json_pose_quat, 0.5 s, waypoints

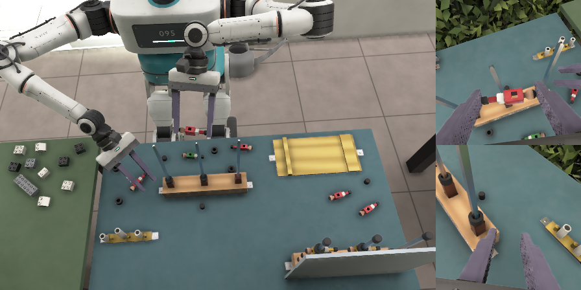R 524 -92 811, 48 52 -71, 74 -68 -1, 37. L 456 80 1022, 61 -10 -79, -17 -99 0, 82. Base. Camera 943 182 1835, -47 -3 -88, 1 100 -4
{"right": {"position": [0.524, -0.092, 0.811], "rotation": [0.156, -0.846, -0.371, -0.350], "gripper": 0.037}, "left": {"position": [0.456, 0.080, 1.022], "rotation": [0.026, 0.942, -0.080, 0.324], "gripper": 0.082}, "base": [0.000, 0.000, 0.000]}

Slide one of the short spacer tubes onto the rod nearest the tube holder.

{"right": {"position": [0.628, -0.189, 0.804], "rotation": [0.156, -0.846, -0.371, -0.349], "gripper": 0.030}, "left": {"position": [0.504, -0.009, 1.067], "rotation": [-0.006, 0.945, 0.013, 0.326], "gripper": 0.072}}
